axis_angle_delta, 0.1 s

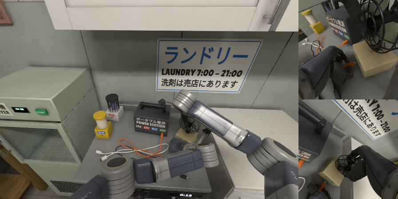R 580 -239 990, -5 -16 -99, 86 -50 4, 30, tips 13 24 124, 20 63 124, 4 74 124, -13 71 122, -27 66 109. L 513 -193 869, 32 -21 -92, -63 -77 -4, 2, tips 18 -34 106, 18 -57 108, 7 -45 62, -10 -43 55, -22 -42 50. Base. Camera 118 -8 1462, 82 -6 -57, -8 -100 0

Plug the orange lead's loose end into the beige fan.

right position: -0.1 0.0 -1.3; rotation: 0.40 0.91 0.08 0.8; gripper: 1.5; thumb: 0.5 3.3 -1.2; index: 0.0 -1.6 -0.6; middle: 0.0 -0.9 -0.2; ring: 0.1 -0.6 -0.1; little: 0.0 0.0 0.0
left position: 0.1 0.0 0.0; rotation: -0.20 0.85 -0.49 0.1; gripper: 0.0; thumb: 0.1 -0.8 -0.4; index: 0.1 0.9 -0.5; middle: 0.0 0.0 0.1; ring: 0.0 -0.1 0.0; little: 0.0 0.0 0.0
base: 0.0 0.0 0.0
